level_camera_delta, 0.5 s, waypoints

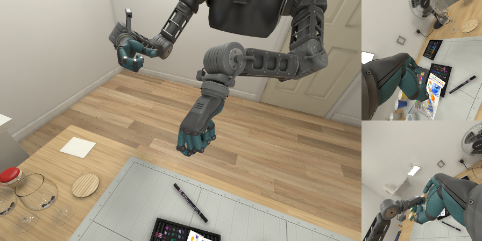R -78 210 479, 87 10 -48, -48 -4 -88, 26, tips 16 18 107, 17 75 108, 6 44 74, -10 40 66. L 61 354 278, 23 93 -27, 76 0 65, 20, tips 17 -23 106, 17 -71 108, 6 -44 74, -10 -40 66. Base. Camera 653, 2 67 74, 100 -3 0

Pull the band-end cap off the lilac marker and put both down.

R499621500500500500499t500500500i500500501m500500499r500500501 L500620500500500500499t500500500i500500500m500500501r501500500 B500500500
